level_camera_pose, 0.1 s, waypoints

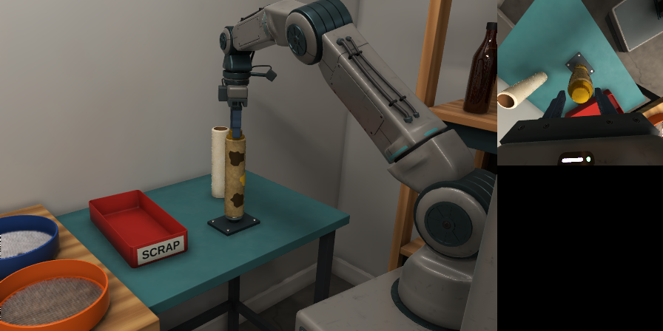R -25 328 1147, 0 100 0, 11 0 -99, 56. Camera 603, 1 35 94, 100 -3 0
R494582537500600500511500401056

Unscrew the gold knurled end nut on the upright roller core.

R494582536499600500487500401056
